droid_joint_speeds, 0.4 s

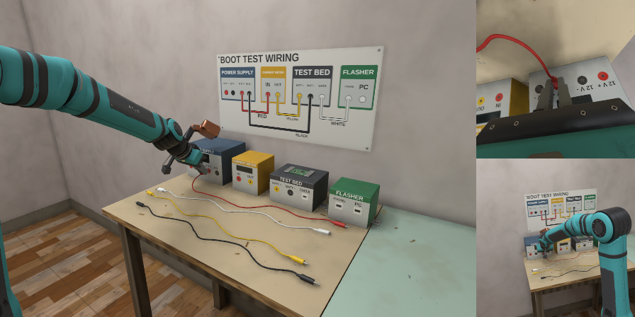R joints -15 3 115 -28 25 40, 771 150 58, 65 -3 -76, 4 100 0, 11. Camera 56 -534 439, 76 56 -33, 58 -81 -3

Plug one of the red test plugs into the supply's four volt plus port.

[0.01, 0.04, -0.04, 0.02, 0.00, -0.03, 1.00]
